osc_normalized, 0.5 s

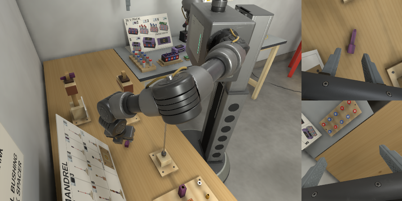R 472 -422 442, 0 0 -100, 0 100 0, 110. L 485 344 70, -10 -40 -91, -97 23 1, 44. Base. Camera 399 895 724, -4 -78 -63, -100 5 0

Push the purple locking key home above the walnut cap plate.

[0.000, 0.000, 0.000, 0.000, 0.000, 0.000, -1.00, -0.013, -0.030, -0.168, 0.000, 0.000, 0.000, 0.20, 0.000, 0.000, 0.000]
